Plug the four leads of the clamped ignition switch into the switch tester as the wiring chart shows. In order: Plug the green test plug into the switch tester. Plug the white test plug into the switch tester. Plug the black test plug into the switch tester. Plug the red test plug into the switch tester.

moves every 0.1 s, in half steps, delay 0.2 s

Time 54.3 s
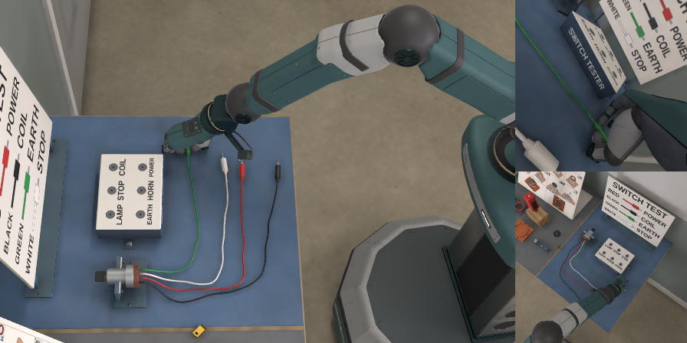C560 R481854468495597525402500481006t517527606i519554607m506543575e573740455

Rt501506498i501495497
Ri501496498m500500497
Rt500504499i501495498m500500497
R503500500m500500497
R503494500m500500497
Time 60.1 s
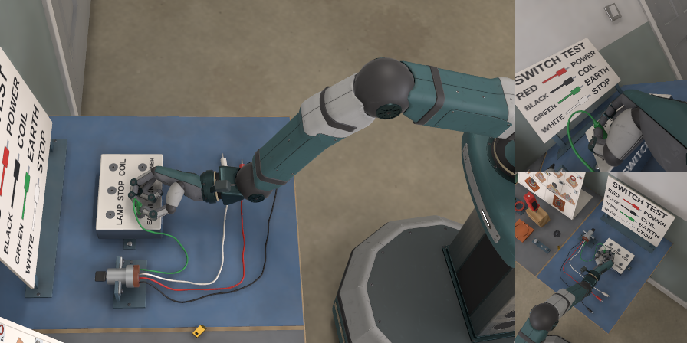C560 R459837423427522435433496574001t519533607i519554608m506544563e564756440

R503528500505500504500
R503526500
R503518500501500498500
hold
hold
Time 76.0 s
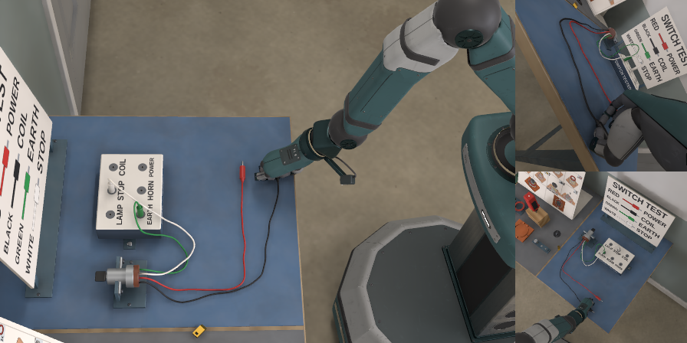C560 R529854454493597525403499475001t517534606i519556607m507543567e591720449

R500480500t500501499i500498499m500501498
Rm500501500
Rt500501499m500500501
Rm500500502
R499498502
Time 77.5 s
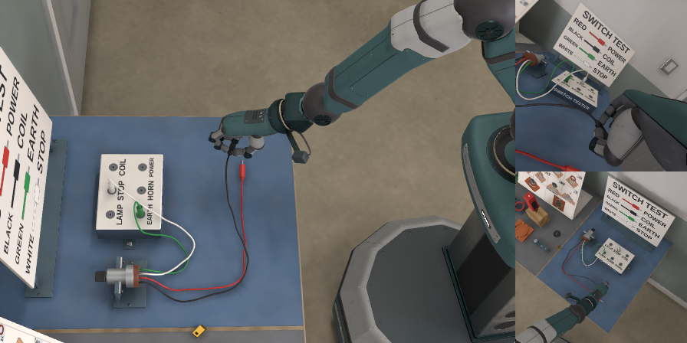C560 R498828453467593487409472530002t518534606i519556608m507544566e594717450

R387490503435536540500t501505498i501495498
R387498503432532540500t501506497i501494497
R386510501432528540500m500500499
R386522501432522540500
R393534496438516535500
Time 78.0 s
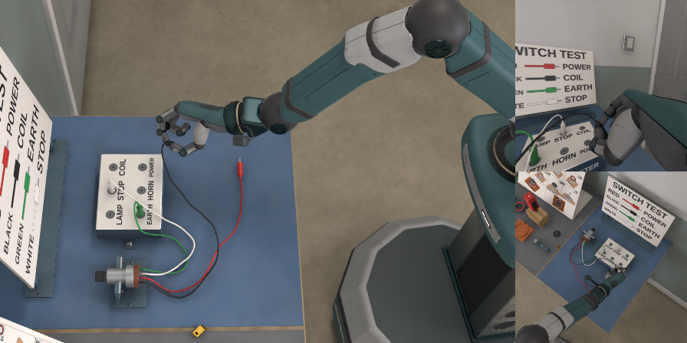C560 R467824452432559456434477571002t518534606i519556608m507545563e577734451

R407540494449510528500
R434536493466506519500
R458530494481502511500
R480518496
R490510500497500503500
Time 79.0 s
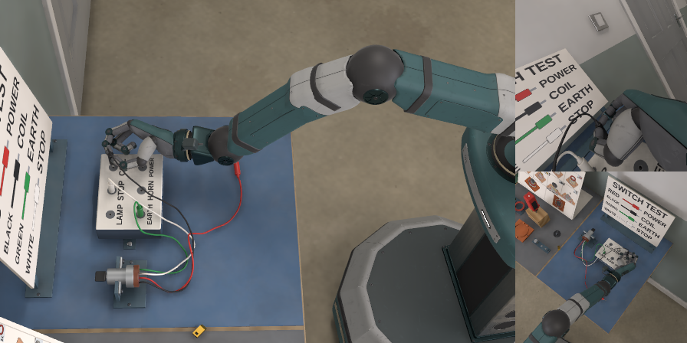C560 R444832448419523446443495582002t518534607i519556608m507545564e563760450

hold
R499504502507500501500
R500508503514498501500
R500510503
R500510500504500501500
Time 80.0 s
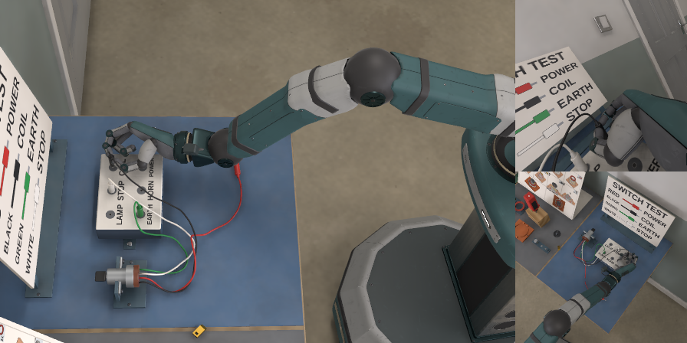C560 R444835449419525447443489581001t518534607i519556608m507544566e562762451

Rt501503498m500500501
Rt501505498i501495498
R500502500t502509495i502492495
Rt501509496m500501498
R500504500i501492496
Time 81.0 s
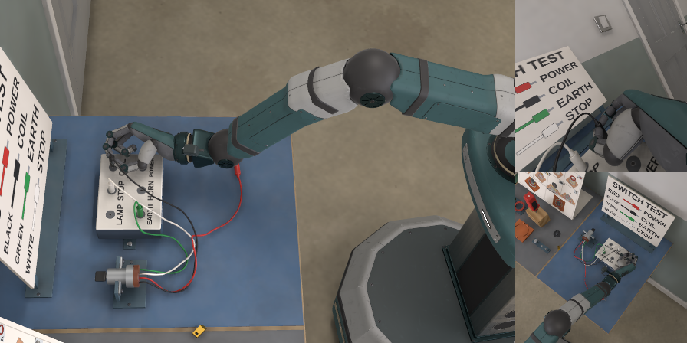C560 R444836449419525447443489581001t519534607i519555608m507545563e562763451

R500516500503500503500t501516491i503485490
R500520500506500502500t501517490i503484489
R501526498506500502500
R501528498506500502500i503484489
R500526500
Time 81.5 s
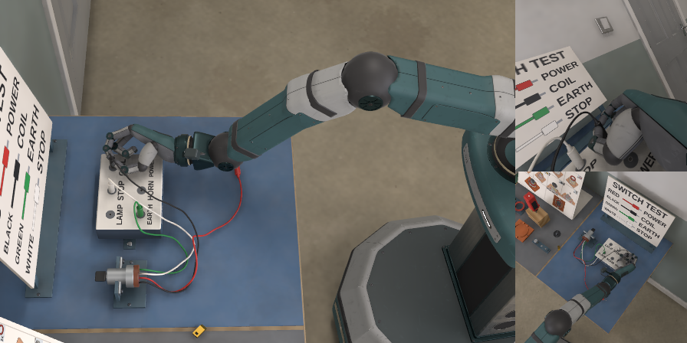C560 R444838449419525447443485581000t521535606i520555608m507545563e561766451

R500518500
hold
hold
R500508500t499508496i502491495
R502500501t499500500i500499500
R505496504t500498500i500502500
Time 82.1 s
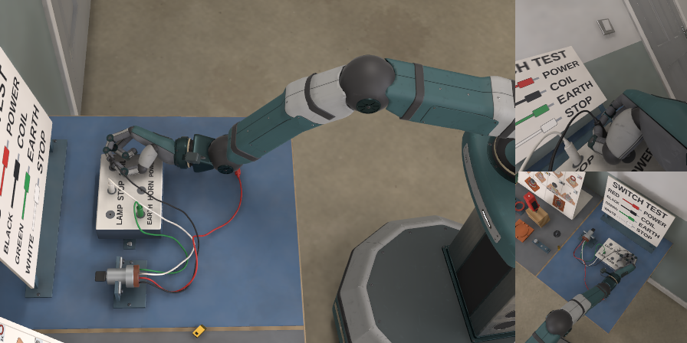C560 R444839449419525447443483580000t521535606i519556608m507545563e561767451

R512494507t500496501i499504500
R530488514504502498500t498490499i498512499m500499503
R548478521512502494500t498492500m500500506
R569466523528500484500t498495501m500498507
R587458519544496474500t498499500i500502500m499500506
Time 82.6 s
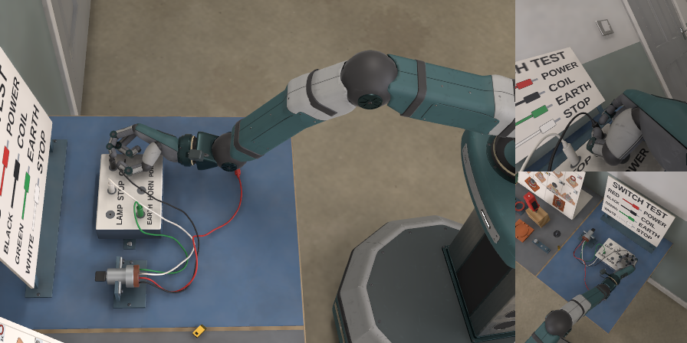C560 R448837451419528449443482580011t520528606i518564608m507544565e563760452

R593456509556490466500m499500505
R588462499563484461500
R582472494565478460500m500500502
R576482492564472459500m500500501
R574492488562468458500
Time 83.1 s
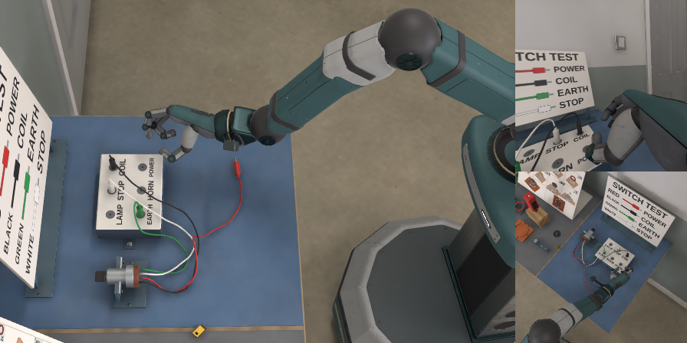C560 R470829455434566464431466564016t517525606i517568607m506544573e578733452

R574498488561464459500
R574508488558460460500
R574518491556456460500
R576532489553452460500
R574544491549450462500
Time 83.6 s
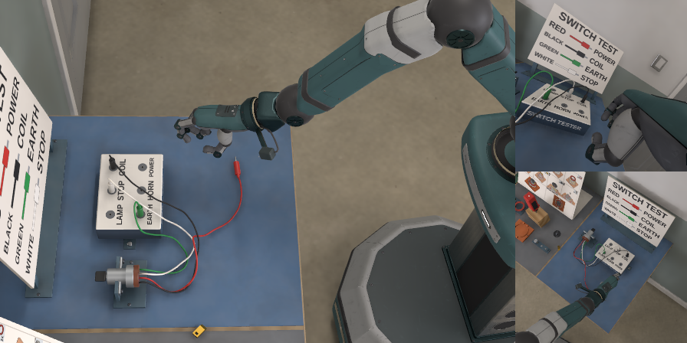C560 R491830454468595494407470520016t517525606i517568607m506544574e591720450

R568558493542456467500
R557566497531462474500
R537562499519476482500
R517546498509488492500
R506526499
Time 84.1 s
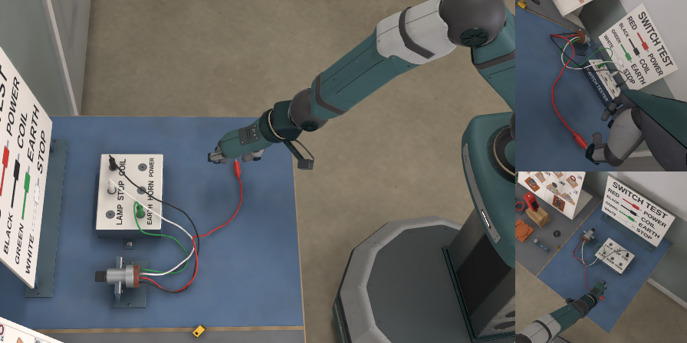C560 R509844454492597523403497477016t517525606i517568607m506544574e590721449

R503512500
hold
R500504500
R500502500
hold
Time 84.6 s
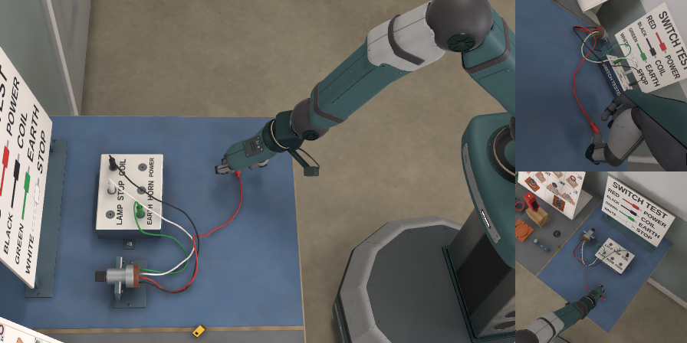C560 R510849454493597525403499474016t517525606i517568607m506544574e587723449

hold
R493500505503498500500
R487500507503496500500
R487500507503496500500
R491500505
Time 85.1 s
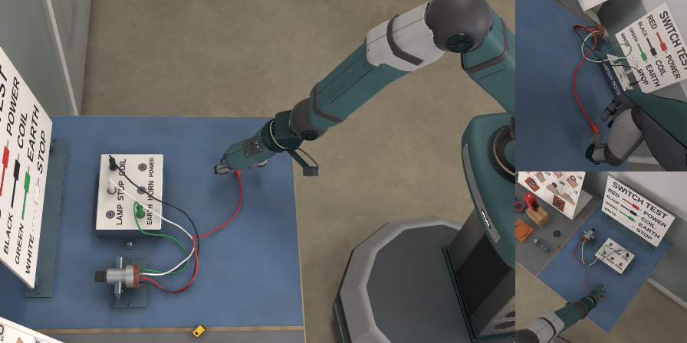C560 R509849455493596526404500473016t517525606i517568607m506544574e587723449

R497500503502498501500
R499500502
hold
hold
hold
R500510500t500505500i500495500
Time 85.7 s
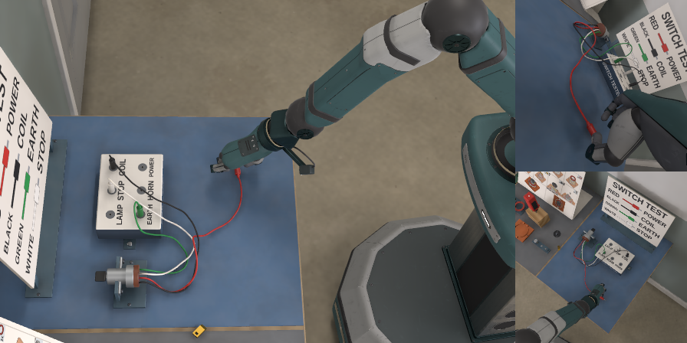C560 R508849456492596527404500471016t517525606i517568607m506544574e586724450

R500520500
R500528500i500495500
R500528500i500495500
R502518501t500501500i500495500
Rt500502500i500495500
Rt500503500i500496500
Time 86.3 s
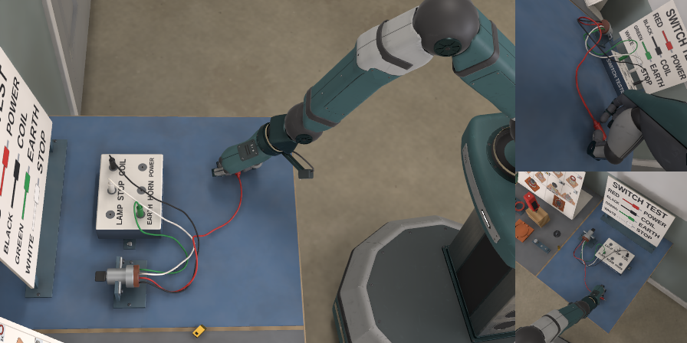C560 R508854456492596527404500471007t517531606i518562607m506543574e583727450

Rt500504500i500496500
Rt500504500i500496500
Rt500499500i500496501
Rt500500499i500499499
R502504501t501502498i501498498m500500498
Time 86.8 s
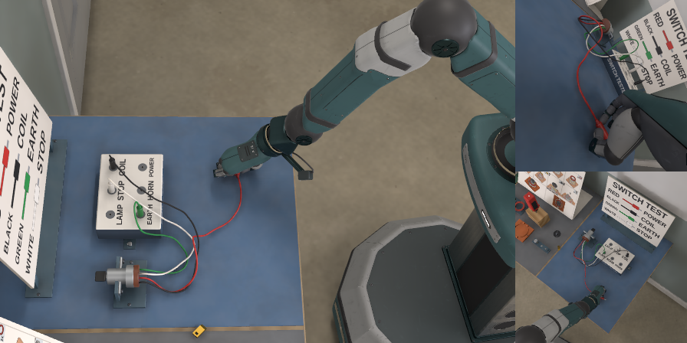C560 R508854456491596527404499472002t517534607i518558608m506543574e583727450

Rt501506497i501496497m500500497
Rt501505498m500500497
Rm500500497
Ri501495499m500500497
R502496501m500500497
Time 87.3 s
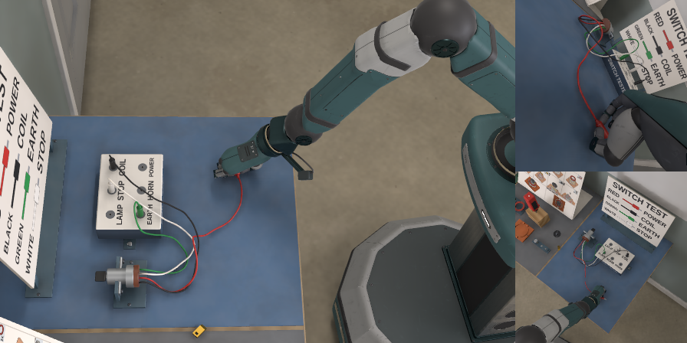C560 R508854456491596527404500472001t518535605i519557606m506544571e583727450

R502488501t501504499m500500497
R500478500m500500497
R500472500t501502499i500498499m500500497
R500480500t500502499m500501498
Rm500501500
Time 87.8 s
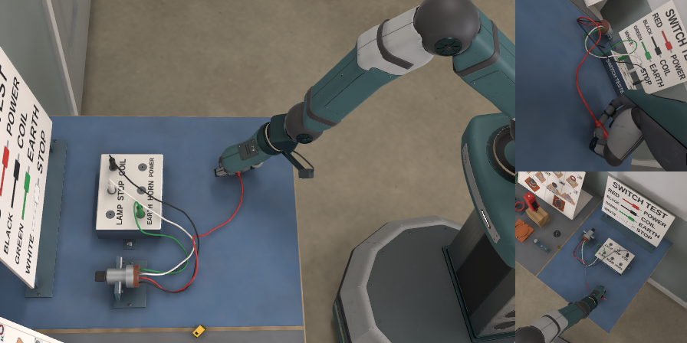C560 R508852456492596527404500471001t518534606i519556607m506544566e585725450

Rm500500501
hold
R500496500500502500500
R494480501496506502500
R487462500491512505500
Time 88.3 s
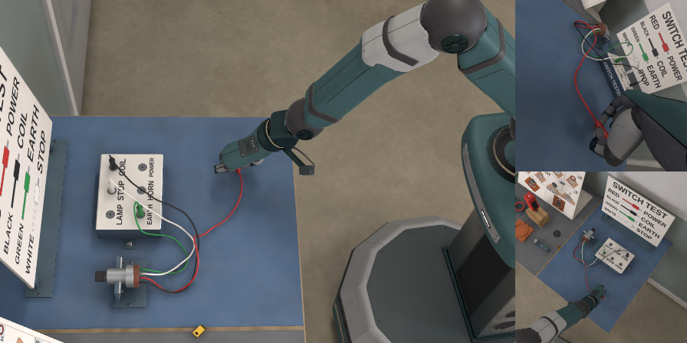C560 R508850456492596527404500472001t518534606i519557607m506544566e586724450

R473440499480524515500
R460430499468536520500
R447432498459546526500
R440440501450548529500m500500501
R440452501448548533500t500503499i500497499m500501500
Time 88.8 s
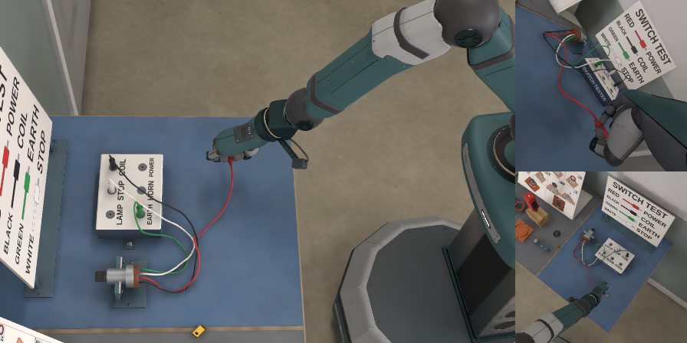C560 R501837455485598513401486493001t518534606i519557607m506544566e591719450

R443462500444546534500i500496498m500501499
R445472502441544535500t501504498m500501498
R445480502438540535500t501505498i501495498m500500498
R443490500437536534500m500500498
R443498500435532535500t501506498i501495498
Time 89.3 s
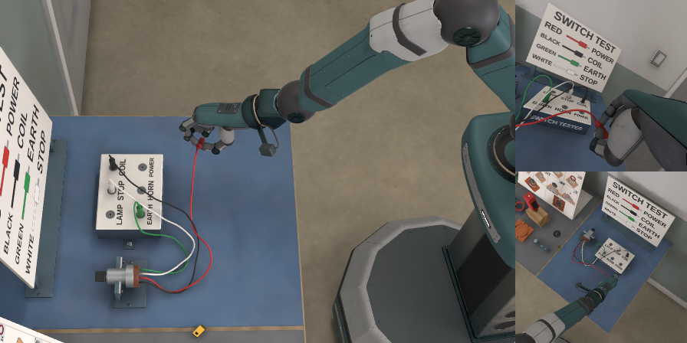C560 R485826454456587477416469544002t517534606i519556607m506545565e587723451

R442508499434528537500
R440520498433524536500
R438530494436518531500
R441538491445512527500
R454536491462506518500
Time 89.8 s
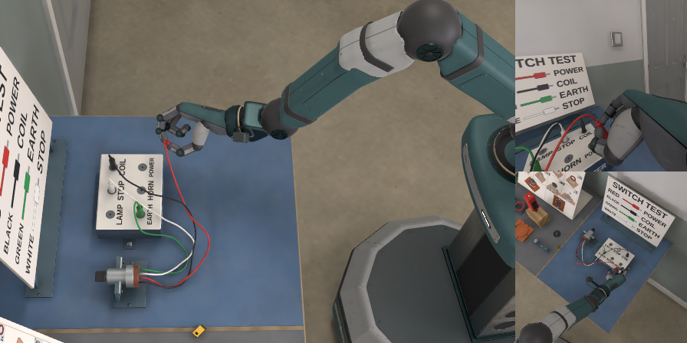C560 R468826452426548452439484578001t518535606i519556608m506545563e574738451

R468532492478502511500
R483518496
R493510499497500503500t501504498i501496498
R497502500t500502499i500497498m500500501
Rm500500502
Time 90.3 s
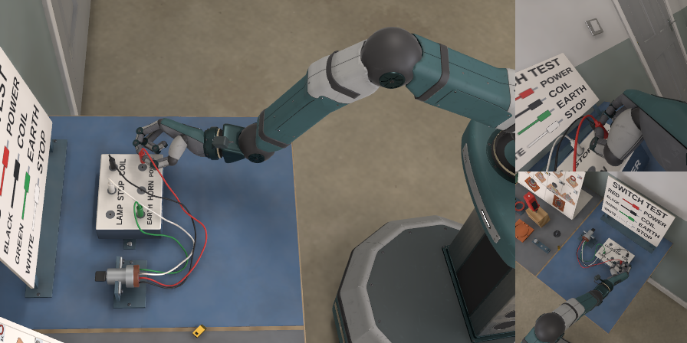C560 R459832449420526446444497583001t518535606i519556608m506545563e567750451

R500502500m500499503
Rt501503499
hold
hold
hold
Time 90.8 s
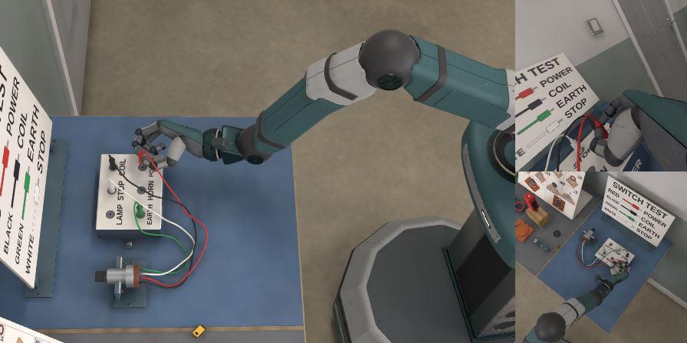C560 R459833449420526446444497583001t517534607i519556608m506544566e567750451

R499502502
R499506502502500501500
R502510501
R502510501502500501500
R500508500
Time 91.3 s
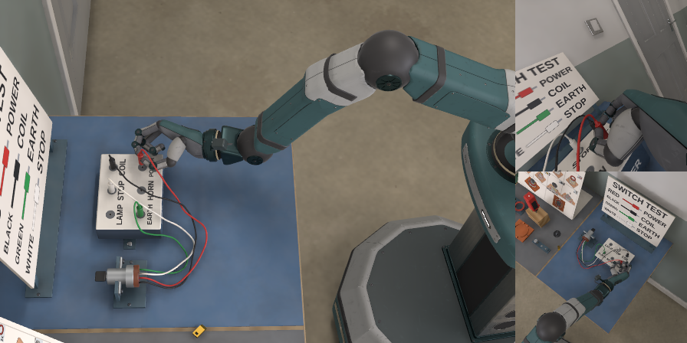C560 R459834449420526446444496583001t518534607i519556608m506544566e566751451

R500506500
R500504500
hold
hold
hold
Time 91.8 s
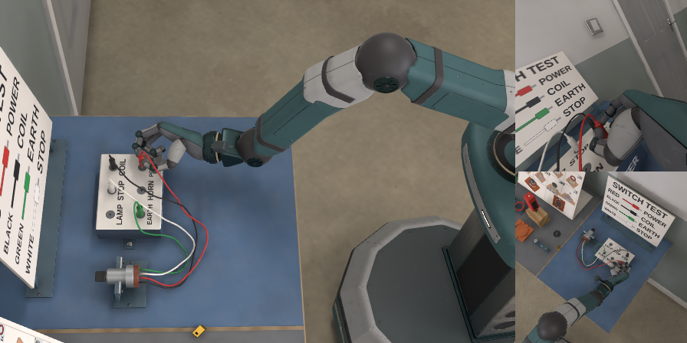C560 R459835449420526446444495582001t518534607i519556608m506544566e566753451

R500502500t501505498i501495498m500500501
Rt501508496i502493496m500501500
R500504500t501509496m500501498
R500506500i501493496
R500506500m500500498
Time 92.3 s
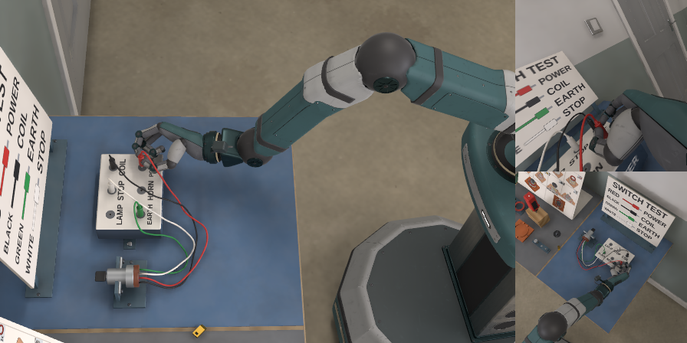C560 R459836449420526446444496582001t518535606i520556607m506545566e566753451

R501508498t501510495i501491495m500500498
R501508498502500501500t501512494i502489494
R501510498t501513493i502488492
R500516500504500501500t501514492i502486491
R500522500506500502500t500516491i501485490
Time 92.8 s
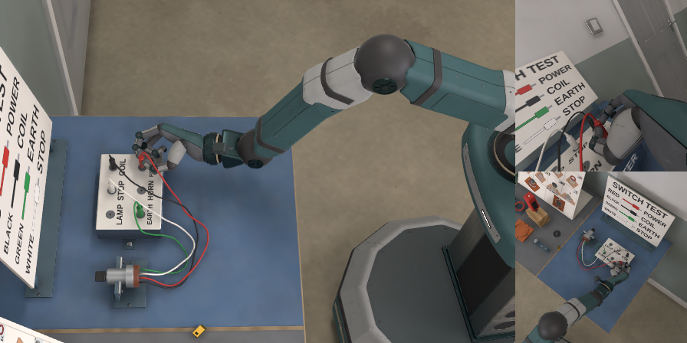C560 R459837449419525446444494582000t519535606i521556608m506545563e565754451

R500524500506500502500t501517491
R501528498506500502500
Rt499516491
hold
hold
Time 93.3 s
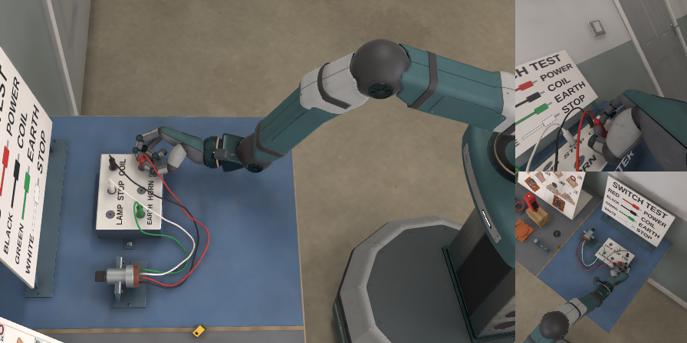C560 R459839449419526447443489582000t521536606i519556608m506545563e564757451

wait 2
R500506500t499508496i501491495
R502500501t501500500i500499500
R503498503t500498500i500502500
R508496506t500496502i500504500
R521488515501502498500t498490499i499512499m500499503
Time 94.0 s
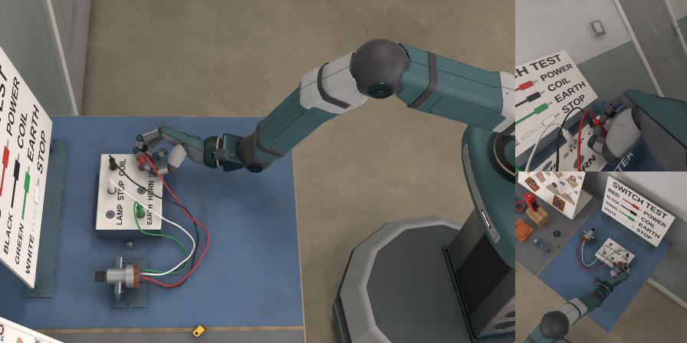C560 R459839449419526447443490582002t522535607i519557608m506545563e564756451

R538478523504504495500t495482501i497521499m500499506
R553466533510504488500t495486501i497517500
R561452539516504477500t496491501m500500506
R564438542522502466500t498497499i499502500m500500506
R564430539524498460500
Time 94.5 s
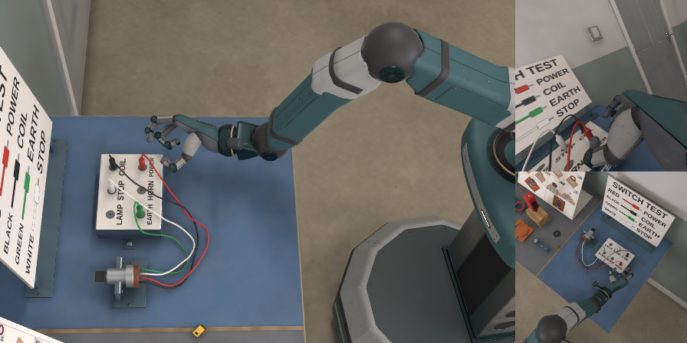C560 R469833456420537452445489583028t516517608i516578608m506544569e571743454

R556432535525496456500m500500503
R549436532522494456500
R540446524519492464500
R529460518514492473500
R514478509508496483500
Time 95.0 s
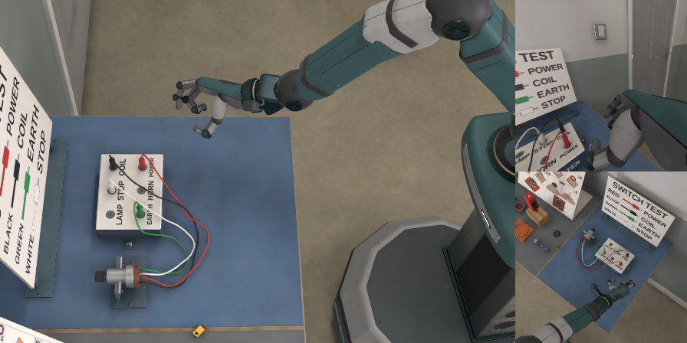C560 R484818465440569460439493579030t516516607i516578608m506543574e591720455

hold
hold
hold
hold
hold
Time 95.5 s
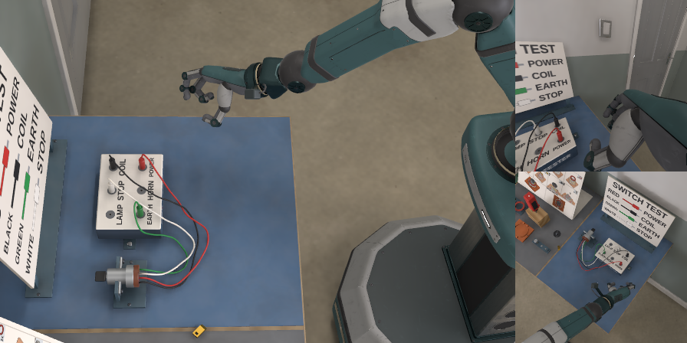C560 R486816467446575461437494577030t516516607i516578608m506543574e595717455

hold
hold
hold
hold
hold
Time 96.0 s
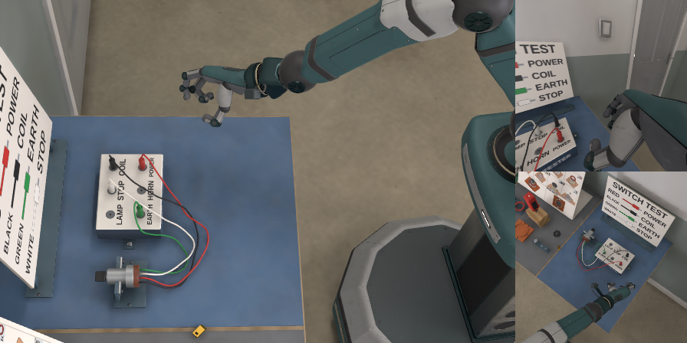C560 R486816467446575461437494577030t516516607i516578608m506543574e595717455

done
